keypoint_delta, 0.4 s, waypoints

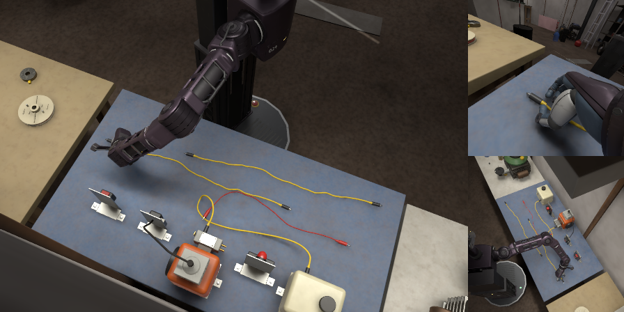R -396 1191 595, -46 88 10, 20 0 98, 9, tips 15 24 90, 15 55 91, 5 37 63, -8 34 55, -18 33 50. Base. Camera 1197, 2 91 42, 100 -2 0

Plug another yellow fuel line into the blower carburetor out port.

R499509501499500494500500503t500499500i500499500m500500500r500500499l499500500 B500500500
